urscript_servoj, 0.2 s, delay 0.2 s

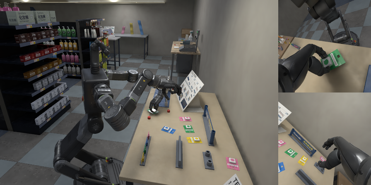R joints -6 93 41 130 64 -74 54, 429 -381 351, 42 -7 -91, 89 -16 43, 53, tips 15 13 125, 24 81 126, 7 81 125, -10 40 66, -21 39 59. L joints 85 4 -97 45 -58 97 60, 484 23 32, 0 0 -100, 93 36 0, 35, tips 15 -20 124, 24 -70 126, 6 -71 125, -10 -41 58, -21 -40 53. Torso joints 279. Base. Camera -104 -1309 827, 29 87 -40, 95 -32 1
servoj([-0.1019, 1.6198, 0.7102, 2.2734, 1.1150, -1.2844, 0.9422]) # right
rq_move(114) # right
set_thumb([0.015, 0.013, 0.125]) # right
set_index([0.024, 0.081, 0.126]) # right
set_middle([0.007, 0.081, 0.125]) # right
set_ring([-0.010, 0.040, 0.066]) # right
set_little([-0.021, 0.039, 0.059]) # right
servoj([1.4768, 0.0749, -1.6982, 0.7793, -1.0073, 1.6871, 1.0550]) # left
rq_move(162) # left
set_thumb([0.015, -0.020, 0.124]) # left
set_index([0.024, -0.070, 0.126]) # left
set_middle([0.006, -0.071, 0.125]) # left
set_ring([-0.010, -0.041, 0.058]) # left
set_little([-0.021, -0.040, 0.053]) # left
set_torso([0.279])
set_base([0.000, 0.000, 0.0000])

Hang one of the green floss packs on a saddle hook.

servoj([-0.1035, 1.6199, 0.7087, 2.2757, 1.1124, -1.2839, 0.9449]) # right
set_index([0.024, 0.080, 0.126]) # right
servoj([1.5232, 0.3667, -1.5935, 1.2768, -0.8192, 1.5408, 1.3218]) # left
rq_move(201) # left
set_thumb([0.016, -0.033, 0.122]) # left
set_index([0.023, -0.062, 0.124]) # left
set_middle([0.006, -0.065, 0.124]) # left
set_ring([-0.010, -0.041, 0.057]) # left
set_little([-0.021, -0.041, 0.051]) # left
set_torso([0.280])
set_base([0.000, 0.000, 0.0001])
